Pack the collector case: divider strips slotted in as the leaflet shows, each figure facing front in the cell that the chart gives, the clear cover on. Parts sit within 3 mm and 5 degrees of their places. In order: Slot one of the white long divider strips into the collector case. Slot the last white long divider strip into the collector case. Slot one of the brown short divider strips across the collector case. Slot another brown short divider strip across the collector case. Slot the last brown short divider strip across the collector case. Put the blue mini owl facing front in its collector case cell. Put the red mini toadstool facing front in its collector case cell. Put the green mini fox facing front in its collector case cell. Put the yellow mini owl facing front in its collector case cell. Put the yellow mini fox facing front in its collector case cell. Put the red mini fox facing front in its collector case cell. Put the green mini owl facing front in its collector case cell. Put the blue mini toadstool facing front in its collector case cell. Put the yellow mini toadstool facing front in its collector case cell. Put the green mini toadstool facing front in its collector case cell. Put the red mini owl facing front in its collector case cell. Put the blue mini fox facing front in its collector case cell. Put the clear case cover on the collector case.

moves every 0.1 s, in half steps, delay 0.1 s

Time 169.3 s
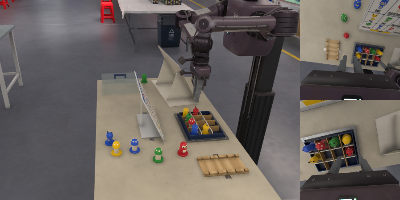C527 R566678606500600500501500600056e549583673 L553637534500600501479499598020e624555517

R423428540500542500500e494410538
R407452549500542500500e493452547
R398472556500542500500e491484554
R394488561500540500500e491498554
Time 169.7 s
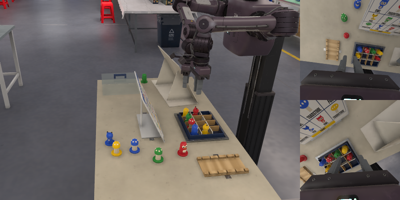C527 R549662614500600500533500594056e547564682 L553637534500600501479499598020e624555517

R398500569500538500500e493504548
R405506578500536500500
R414508588500536500500
R424508595500536500500
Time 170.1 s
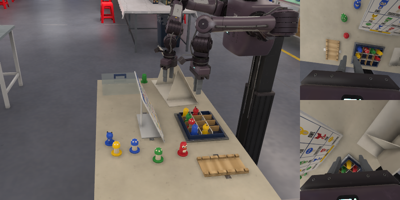C527 R526661628500600500560500580056e545564695 L553637534500600501479499598020e624555517

R435508606499536502500
R447508615499536502500
R458508619502536501500e511502568
R468508620502536501500e515502568
